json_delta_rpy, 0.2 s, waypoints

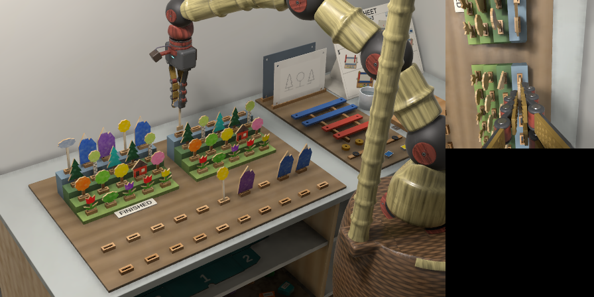R 639 452 200, 0 0 -100, 94 33 0, 3. Base. Camera -1031 849 1155, 80 -26 -55, -28 -96 4

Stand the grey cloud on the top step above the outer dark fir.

{"arm": {"position": {"x": -0.6, "y": 0.4, "z": -2.0}, "grip": 0.00}}
